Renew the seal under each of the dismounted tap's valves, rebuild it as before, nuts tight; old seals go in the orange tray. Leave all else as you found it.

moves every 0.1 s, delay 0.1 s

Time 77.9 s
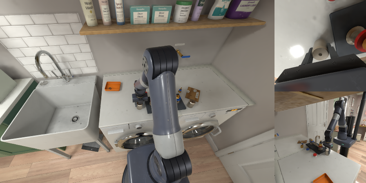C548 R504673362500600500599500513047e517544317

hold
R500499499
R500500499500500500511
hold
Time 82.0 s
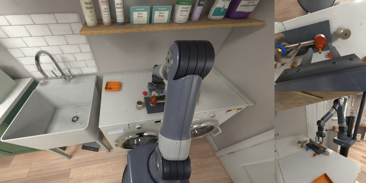C548 R532651368500600499402500479054e532535305

R500518500
R501511499
R500505499
hold
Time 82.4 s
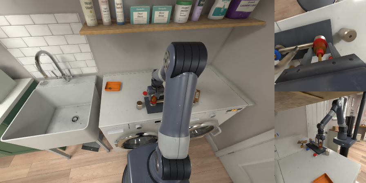C548 R532659368500600499402500479054e532538310

hold
R501499499501500500472
hold
hold
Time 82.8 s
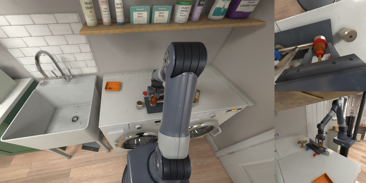C548 R532659368500600500402500479047e532538310

hold
hold
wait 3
R500499500500477500500
R500499500500454500500
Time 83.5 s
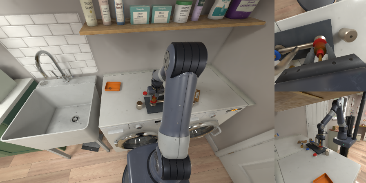C548 R532659368500600500402500479037e532538310

R500499500500445500500
R500499500500445500500
R500499500500444500500
R500499500500444499500
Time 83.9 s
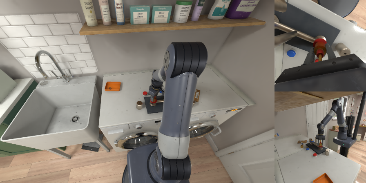C548 R532659368500600500443500418037e532538310

R500499500500444499500
R500499500500445500500
R501499501500445500500
R501499501500444500500
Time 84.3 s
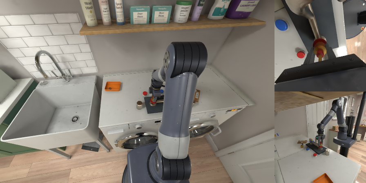C548 R532659367500600500523500403037e532538310

R500499501500444500500
R500499501500445500500
R500499501500444500500
R500499501500444500500
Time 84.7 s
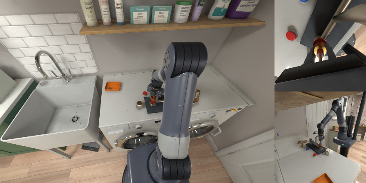C548 R532659367500600500587500451037e532538310

R500499501500444500500
R500499502500444500500
R499499502500444500500
R499499501500445500500
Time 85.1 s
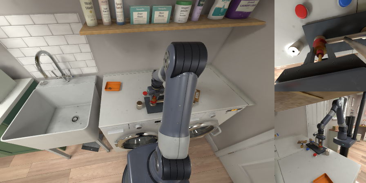C548 R532659367500600500594500533037e532538310

R499499501500445500500
R499499501500444500500
R499499501500444500500
R499499501500444500500
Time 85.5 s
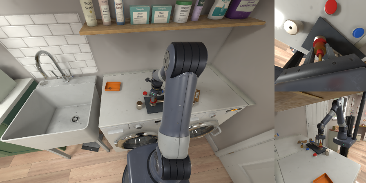C548 R532659367500600500539500592037e531538310

R499499501500444500500
R499499501500445500500
R499499500500445500500
R499499500500444500500
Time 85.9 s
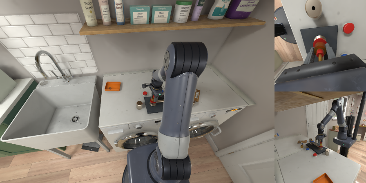C548 R532659368500600500458500591037e531538310

R499499500500444500500
R499499500500448500500
R499499500500467500500
hold
